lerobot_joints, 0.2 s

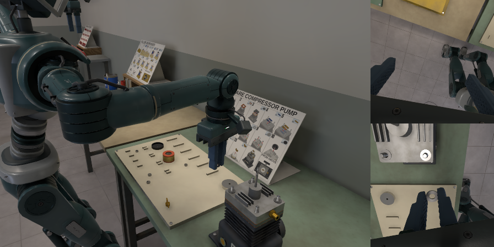R joints 82 99 -81 102 -88 91 -95, 322 -543 240, 0 1 -100, -99 -13 0, 17. L joints 20 136 2 105 139 -100 12, 283 396 512, 0 0 -100, 0 -100 0, 110. Torso joints 436. Base. Camera -95 -960 605, 55 73 -40, 80 -60 0
{"right_j1.pos": 81.7, "right_j2.pos": 99.1, "right_j3.pos": -80.9, "right_j4.pos": 101.5, "right_j5.pos": -88.1, "right_j6.pos": 90.6, "right_j7.pos": -95.0, "right_grip.pos": 16, "left_j1.pos": 19.9, "left_j2.pos": 135.9, "left_j3.pos": 2.0, "left_j4.pos": 105.2, "left_j5.pos": 139.3, "left_j6.pos": -99.8, "left_j7.pos": 12.2, "left_grip.pos": 100, "t1.pos": 435.8, "forward.pos": 0.0, "left.pos": 0.0, "turn_left.pos": 0.0}

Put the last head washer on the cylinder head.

{"right_j1.pos": 82.9, "right_j2.pos": 98.0, "right_j3.pos": -78.6, "right_j4.pos": 89.8, "right_j5.pos": -88.6, "right_j6.pos": 94.2, "right_j7.pos": -100.0, "right_grip.pos": 13, "left_j1.pos": 19.8, "left_j2.pos": 135.9, "left_j3.pos": 2.0, "left_j4.pos": 105.2, "left_j5.pos": 139.3, "left_j6.pos": -99.8, "left_j7.pos": 12.2, "left_grip.pos": 100, "t1.pos": 435.6, "forward.pos": -0.1, "left.pos": -0.2, "turn_left.pos": 0.0}
